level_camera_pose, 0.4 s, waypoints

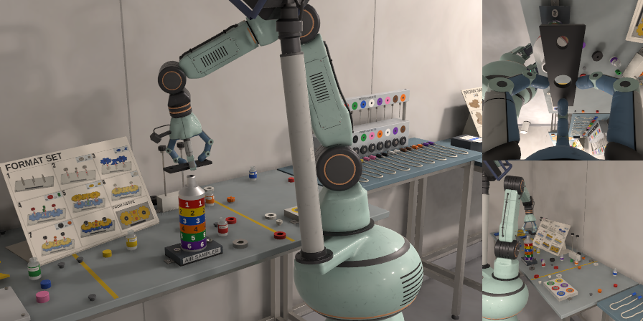R -138 437 1503, 17 98 12, -10 -11 99, 41, tips 0 -30 133, 26 16 133, -21 13 131. Base. Camera 1539, -1 27 96, 100 2 0
R465609626517598512490489599041t500500500i500500500m500500500 B500500500

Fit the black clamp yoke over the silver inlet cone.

R468612620518598512490489599026t500504498i497496498
